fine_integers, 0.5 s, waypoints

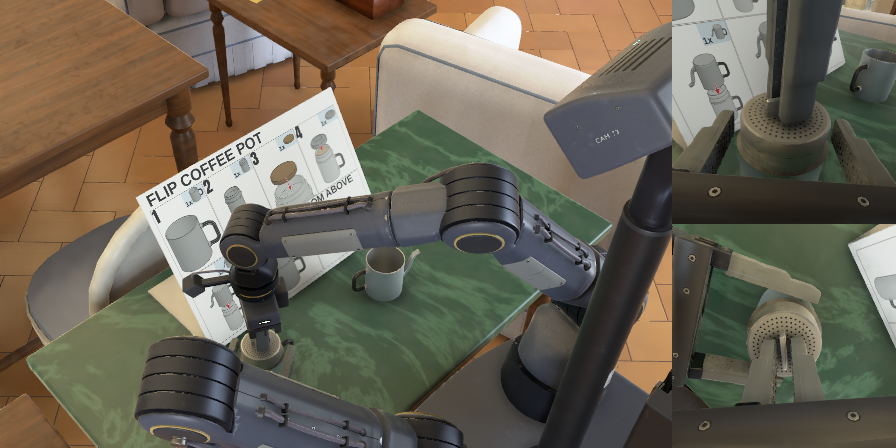R 399 176 121, -1 0 -100, 89 -46 -1, 11. L 399 176 86, 59 -78 -20, -80 -60 0, 79. Camera -210 614 1121, 50 -49 -71, -70 -72 1
39889,17617,12059,-26772,-16251,114,1098,39938,17632,8568,18585,-9202,15131,7860

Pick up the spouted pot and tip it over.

39848,17565,12598,-26723,-16301,131,2489,39617,18012,8601,18536,-9244,15096,9409
